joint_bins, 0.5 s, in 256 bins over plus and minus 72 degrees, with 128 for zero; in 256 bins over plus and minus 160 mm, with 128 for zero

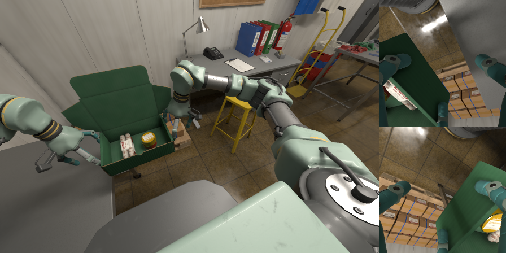R joints 76 40 -72 106 -128 110 119, 486 -146 193, 0 21 -98, 0 98 21, 103, tips 0 -59 146, 52 29 147, -52 30 147. L joints 79 46 -76 105 -123 106 115, 488 189 195, 0 -21 -98, -1 98 -21, 103, tips 0 60 147, 51 -29 147, -52 -29 147. Torso joints 415. Base. Camera 98 -33 648, 60 -28 -75, -42 -91 0

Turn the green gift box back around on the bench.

128 128 128 128 128 128 128 204 128 128 128 128 129 128 128 128 128 128 128 128 128 128 128 128 209 128 128 128 128 127 128 128 128 128 128 138 117 134
